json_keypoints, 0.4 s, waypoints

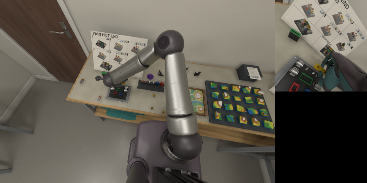R 437 343 65, -1 -11 -99, 100 -6 0, 5, tips 18 32 106, 18 59 108, 7 45 63, -10 42 56, -22 41 51. Base. Camera 6 165 790, 46 6 -88, 14 -99 0
{"arm": {"points": [437.2, 357.0, 184.2, 424.1, 344.0, 65.0, 448.9, 342.6, 65.0], "thumb": [17.9, 32.4, 106.5], "index": [18.1, 59.2, 107.8], "middle": [6.5, 45.3, 62.6], "ring": [-9.9, 42.2, 56.2], "little": [-21.7, 41.0, 51.0]}, "base": [0.0, 0.0, 0.000]}

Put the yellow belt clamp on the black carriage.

{"arm": {"points": [431.2, 373.2, 155.3, 420.9, 359.4, 36.1, 440.9, 358.9, 36.1], "thumb": [18.1, 38.2, 102.9], "index": [19.7, 50.5, 103.0], "middle": [6.5, 44.9, 62.8], "ring": [-10.0, 42.8, 55.6], "little": [-21.1, 40.6, 51.2]}}
